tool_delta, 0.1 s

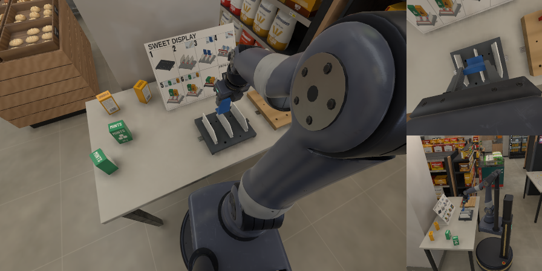R 84 476 450, -12 95 30, 91 -2 41, 49. Base. Head -9 58. Camera 1505, 0 85 52, 100 0 0

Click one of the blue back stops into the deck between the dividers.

R505472506501500500490 B500500500 E499500
